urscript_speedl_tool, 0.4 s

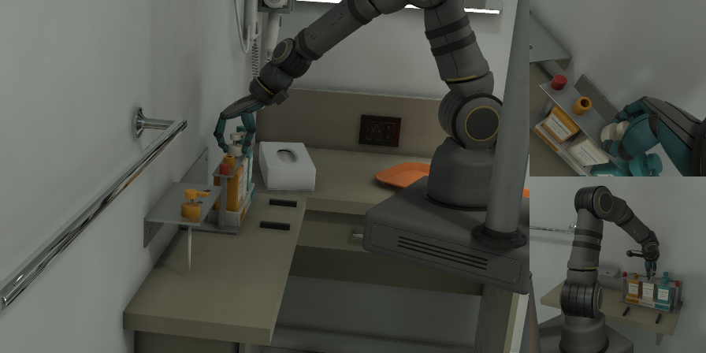R -39 430 1538, 1 100 -1, -99 1 13, 24, tips 12 21 104, 18 57 105, 2 57 106. Base. Camera 571, 2 30 95, 100 -5 0

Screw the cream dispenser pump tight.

speedl(in_tool([-0.002, 0.003, 0.001, -0.01, 0.01, 1.59]), a=5)
rq_move(228)
set_thumb([0.000, 0.000, 0.000])
set_index([0.000, 0.000, 0.000])
set_middle([0.000, 0.000, 0.000])
set_base([0.000, 0.000, 0.000])
